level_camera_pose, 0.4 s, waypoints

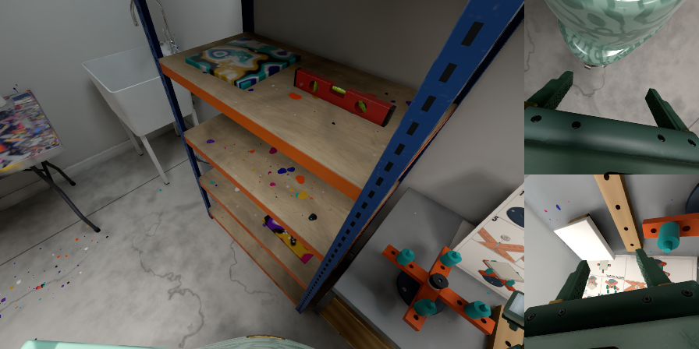R 525 513 36, 54 84 -12, -51 43 75, 70. L -249 947 -55, 24 97 -10, -37 -1 -93, 110. Base. Camera 1491, 0 75 66, 100 0 0
R631628259554584488449543575070 L438737236524597490463499407110 B500500500

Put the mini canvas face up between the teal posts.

R635626248583555497453574548081
